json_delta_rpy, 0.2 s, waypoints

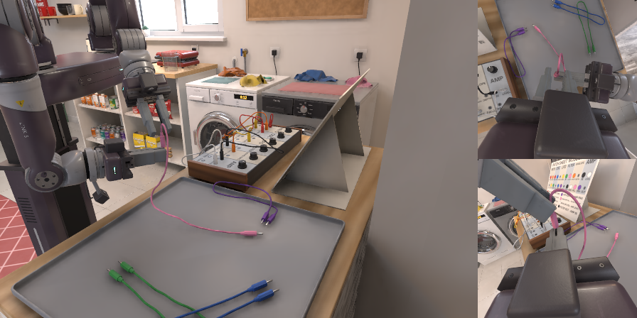R 367 -219 1006, 76 65 -10, 65 -76 0, 2. L 368 -205 1064, 42 -48 -77, -75 -66 0, 25. Base. Camera 655 -825 1286, -16 89 -42, 99 16 -3

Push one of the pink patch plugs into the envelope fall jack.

{"right": {"position": {"x": 0.4, "y": -0.4, "z": -0.1}, "rotation": {"roll": 0.3, "pitch": 0.3, "yaw": 0.0}, "grip": 0.00}, "left": {"position": {"x": 11.9, "y": -10.6, "z": -17.8}, "rotation": {"roll": -0.1, "pitch": -0.1, "yaw": 0.0}, "grip": 0.24}, "base": {"forward": 0.1, "left": -0.6, "turn_left": 0.0}}
